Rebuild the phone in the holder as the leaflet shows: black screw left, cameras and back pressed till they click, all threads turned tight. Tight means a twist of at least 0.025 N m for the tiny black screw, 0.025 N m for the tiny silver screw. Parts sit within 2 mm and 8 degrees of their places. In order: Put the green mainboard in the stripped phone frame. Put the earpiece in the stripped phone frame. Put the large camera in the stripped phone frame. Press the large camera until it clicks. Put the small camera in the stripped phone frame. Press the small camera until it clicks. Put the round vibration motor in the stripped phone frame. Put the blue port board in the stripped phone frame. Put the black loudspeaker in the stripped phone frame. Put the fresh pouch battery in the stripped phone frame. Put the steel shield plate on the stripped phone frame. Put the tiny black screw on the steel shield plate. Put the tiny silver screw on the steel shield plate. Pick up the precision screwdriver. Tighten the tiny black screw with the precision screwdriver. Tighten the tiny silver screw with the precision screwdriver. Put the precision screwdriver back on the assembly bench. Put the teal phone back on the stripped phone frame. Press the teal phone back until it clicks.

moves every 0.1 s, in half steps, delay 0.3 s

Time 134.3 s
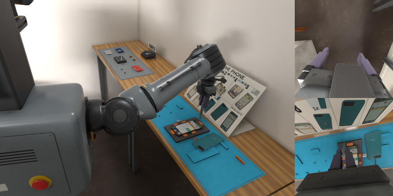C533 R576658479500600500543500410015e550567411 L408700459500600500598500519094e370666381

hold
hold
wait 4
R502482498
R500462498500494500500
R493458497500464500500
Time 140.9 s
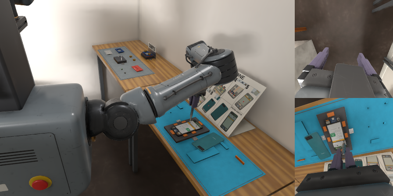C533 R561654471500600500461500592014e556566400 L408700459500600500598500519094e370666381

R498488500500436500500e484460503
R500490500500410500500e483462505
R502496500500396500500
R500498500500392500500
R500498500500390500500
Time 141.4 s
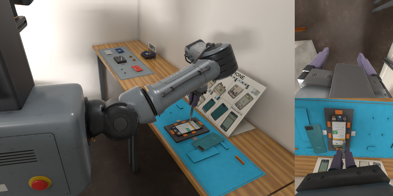C533 R561652471500600500431500572014e554562400 L407700459500600500598500519094e370666381

R500498500500390500500
R500498500500390500500
R500498500500390500500
R500500500500390500500
R500500500502390500500
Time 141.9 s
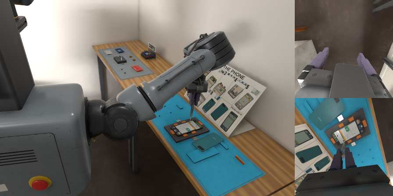C533 R561651471500600500403500476014e550554401 L408700459500600500598500519094e370666381

R500500500502390500500
R500498500500390500500
R500498500500390500500
R500498502502390500500
R500500500500392500500
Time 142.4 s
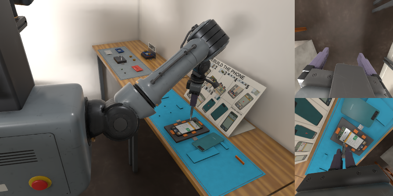C533 R561651471500600500474500403014e545547403 L408700459500600500598500519094e370666381

R500500500500392500500
R500500500500390500500e487490507
R502500500502390500500e500500500
R502500502502390500500e502502498
R500498500500390500500e502502500
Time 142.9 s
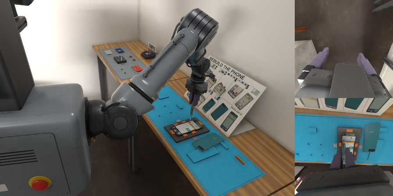C533 R561651471500600500571500430014e537541407 L407700459500600500598500519094e370666381

R500498500500390500500e502500500
R500500502500390500500e500500502
R500500500500390500500e498500502
R500500500500392500500e498500500
R500500500500400500500e502502500
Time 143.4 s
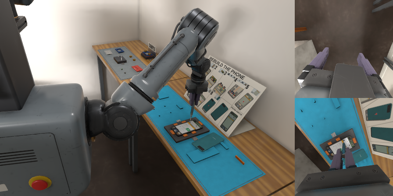C533 R561651471500600500596500528014e537540407 L407700459500600500598500519094e370666381

R500500500500412500500
R500500500500434500500e498498500
R500500500500458500500e507504497
R500500500500480500500
hold
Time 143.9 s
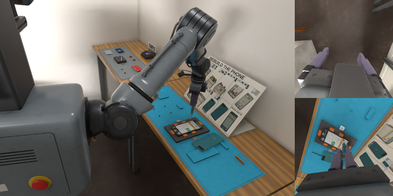C533 R561651471500600500535500594014e536540407 L408700459500600500598500519094e370666381

hold
R500500500500500500500
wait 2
R500508500
R500514500
R500512500
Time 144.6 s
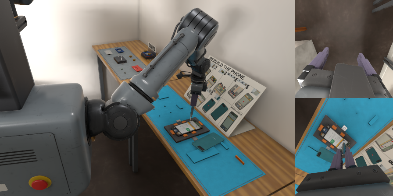C533 R561651471500600500522500598014e537540407 L408700459500600500598500519094e370666380

R500508502
R498508500
R498508498500508500500
R498506498500548500500
R500506498500592502500
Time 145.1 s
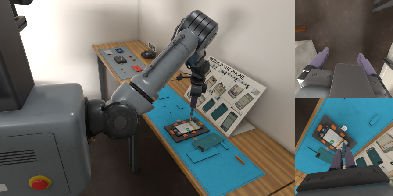C533 R561654471500600500522500598014e537542408 L408700459500600500598500519094e370666380

R500504498500610502500
R500504498500614500500
R498506498500614500500
R500506498500614500500
R500506498500616502500
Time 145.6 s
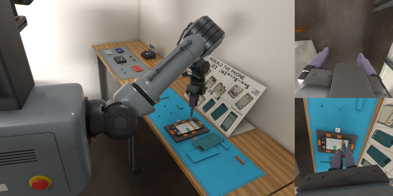C533 R561654471500600500578500562014e542545406 L408700459500600500598500519094e370666380

R500506498500616502500
R500506498500614500500
R500506498500614500500
R500506498500616500500
R500506498500616500500
